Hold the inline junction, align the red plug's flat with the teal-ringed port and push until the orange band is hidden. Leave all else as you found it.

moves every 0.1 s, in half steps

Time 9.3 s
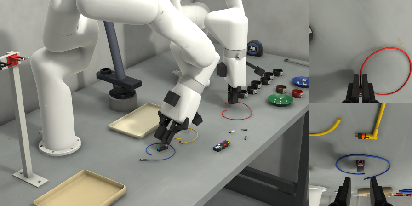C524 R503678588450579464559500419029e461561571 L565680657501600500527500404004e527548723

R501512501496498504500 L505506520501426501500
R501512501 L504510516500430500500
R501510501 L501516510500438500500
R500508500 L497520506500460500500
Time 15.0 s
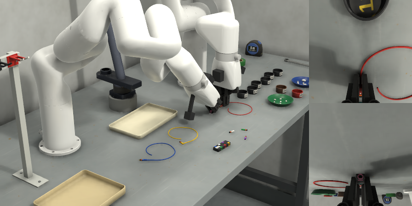C524 R547683651543577547426500567011e480580568 L558685664500600500574500432004e524548724

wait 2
L496500496
L492502491
L492502488
L492502491
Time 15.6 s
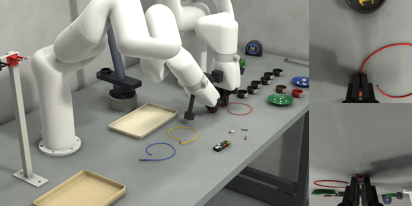C524 R547683651543577547426500567011e480581568 L557685663500600500574500433004e525548723

L495500494
hold
hold
hold
L497500497
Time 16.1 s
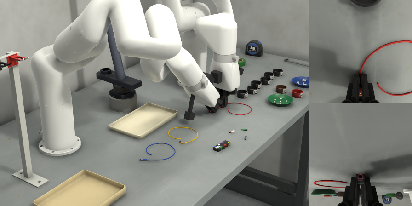C524 R547683651543577547426500567011e480581568 L556685661500600500574500432004e525548723

R500502500 L493500493
R501502501 L493498490
R503502503 L495498491
hold
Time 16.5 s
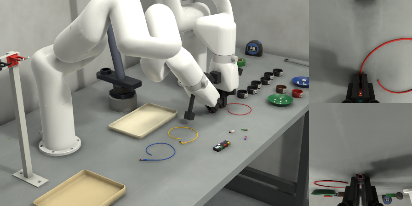C524 R547683651543577547426500567011e480580569 L555685660500600501574500433004e525548722

hold
hold
R503500506 L499496493
R504500507501500499500 L498496491497500500500
R505498509 L498496489
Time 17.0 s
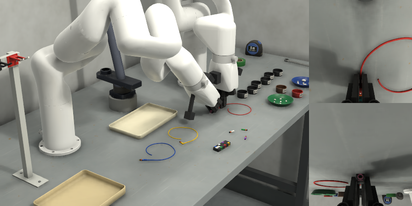C524 R547683651543577547426500568011e480580569 L555685660500600501574500433004e525548722

R507498510 L496494487
R508496512 L496494484497502500500
R508496515 L495494483
R509496513502498496500
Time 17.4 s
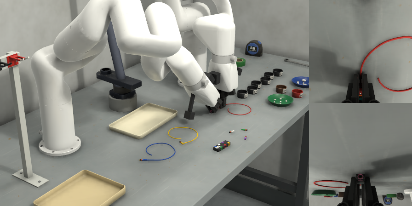C524 R547683651543577547427500568011e480580570 L555685660501600501574500433004e525548722

hold
L499494487
R505496512
hold
R502498509 L498496489
R500500503503498500500 L496498493
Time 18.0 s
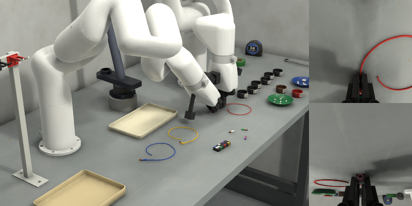C524 R547683651544577547426501568011e481580569 L555685659501600501574500432004e525548721

R499502501 L496500496499500501500
R499502499 L499500499
R499502499500500500500 L501500501
hold
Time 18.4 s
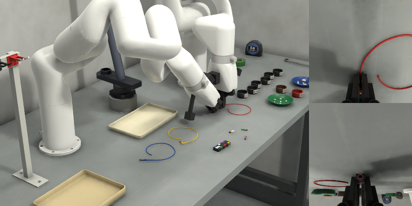C524 R547683651543577548426500567011e480581568 L554685659500600500574500432004e526548721

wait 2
L500500500
R499500499500500500516 L499500499500500500514
hold
L499500499
